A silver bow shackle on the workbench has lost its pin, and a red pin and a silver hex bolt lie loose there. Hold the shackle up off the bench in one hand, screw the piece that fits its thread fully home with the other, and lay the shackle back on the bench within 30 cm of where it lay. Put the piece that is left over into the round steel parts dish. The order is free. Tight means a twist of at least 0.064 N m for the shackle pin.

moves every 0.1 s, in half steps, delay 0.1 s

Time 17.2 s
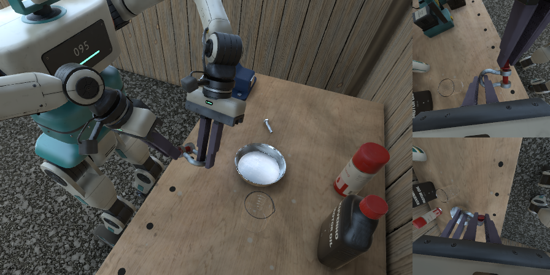C549 R479623341545588512421533552019e392545287 L499628336484590459421513559016e491553435

hold
hold
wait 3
R500500500504498498500
R501500502509496495500
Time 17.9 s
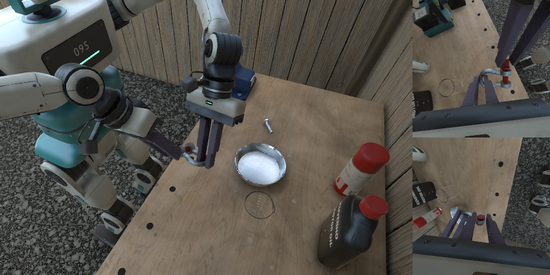C549 R479623341545588512421533552029e392545287 L499628336484590459421513559016e491553435

R501502502517490489500e468532474
R502504504524486485500
R502504504526486482500
R503502505526486482500
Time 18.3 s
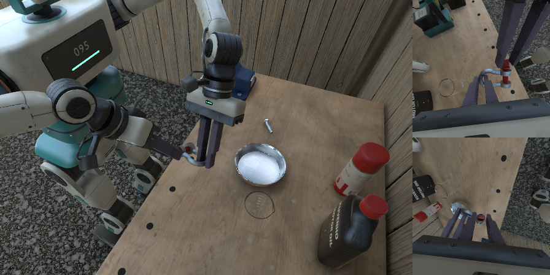C549 R480624342551581528420533551029e383556280 L499628336484590459421513559016e491553436

R503500505526484482500
R502500504527484479500
R501502502526486477500
R503500501525488478500
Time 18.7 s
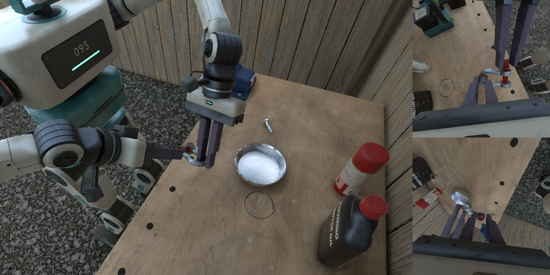C549 R480624343557567547420534548029e376567275 L499628336484590459421513559016e491553436

R503498501521488480500
R500498500517490482500
R500500500509492486500
R500500500494490485500
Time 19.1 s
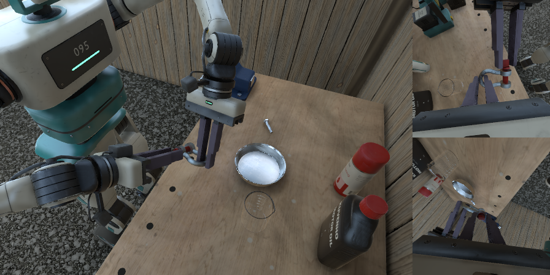C549 R481624342561549562421538548029e370579273 L499628336484590459421513559016e491553436

R501498502472478469500
R498500501452464448500
R498500501440454437500
R500500500433450434500e499510498
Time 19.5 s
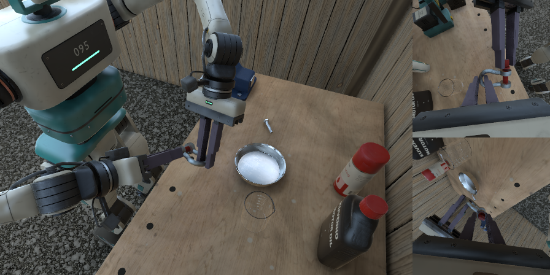C549 R481624343562546563427563526029e369583273 L499628336484590459421513559016e491553435

R501500502432448432500
R500500500434450431500
R500502500441458440500
R500500500455466454471
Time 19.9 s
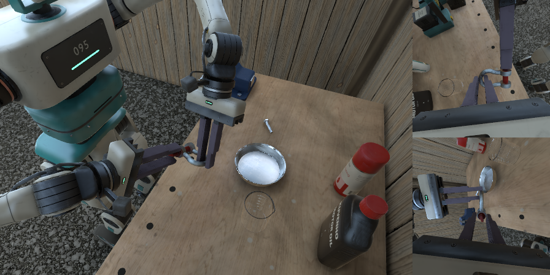C549 R481624343562546564470589465029e369586273 L499628336484590459421513559016e491552435

R498498501475480475500e502498499
R500500500491494491500
hold
hold
